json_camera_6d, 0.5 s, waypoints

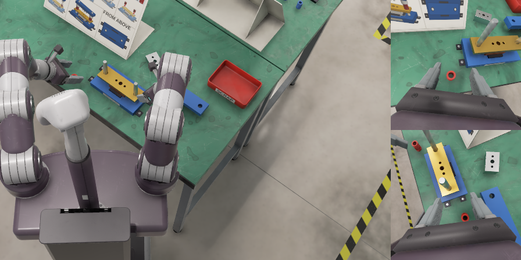R -169 -136 1932, -44 0 90, 73 -59 35, 67. L -451 -215 1980, 48 -5 87, 60 75 -29, 69. Base. Camera 1802, 11 -43 -89
{"right": {"position": [-0.169, -0.136, 1.932], "rotation": [-0.529, -0.807, -0.262, 0.725, -0.590, 0.355], "gripper": 0.067}, "left": {"position": [-0.451, -0.215, 1.980], "rotation": [0.639, -0.661, -0.393, 0.598, 0.748, -0.288], "gripper": 0.069}, "base": [0.000, 0.000, 0.000]}

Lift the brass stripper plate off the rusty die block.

{"right": {"position": [-0.232, -0.173, 1.940], "rotation": [-0.703, -0.710, -0.042, 0.645, -0.661, 0.384], "gripper": 0.076}, "left": {"position": [-0.442, -0.202, 1.947], "rotation": [0.629, -0.690, -0.358, 0.638, 0.721, -0.270], "gripper": 0.083}, "base": [0.000, 0.000, 0.000]}
